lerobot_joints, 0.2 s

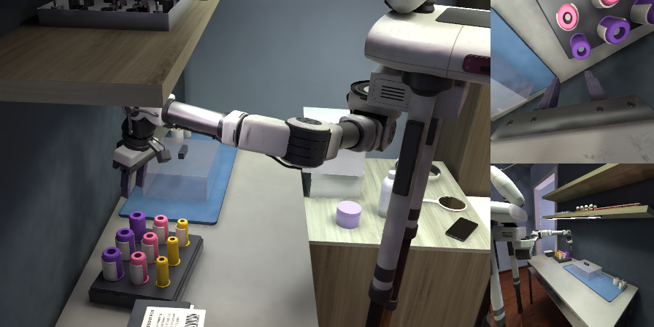R joints -87 103 88 82 77 83 0, 688 412 946, 18 1 -98, -7 100 0, 47. Torso joints 571. Base. Camera -20 1201 1555, 41 -79 -46, -88 -47 3
{"j1.pos": -87.3, "j2.pos": 103.5, "j3.pos": 88.3, "j4.pos": 82.4, "j5.pos": 76.8, "j6.pos": 82.7, "j7.pos": 0.2, "grip.pos": 43, "t1.pos": 571.3, "forward.pos": 0.0, "left.pos": 0.0, "turn_left.pos": 0.0}

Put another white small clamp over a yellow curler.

{"j1.pos": -83.3, "j2.pos": 103.2, "j3.pos": 87.9, "j4.pos": 87.1, "j5.pos": 77.9, "j6.pos": 81.5, "j7.pos": -7.1, "grip.pos": 43, "t1.pos": 570.8, "forward.pos": -0.2, "left.pos": 0.2, "turn_left.pos": 0.0}
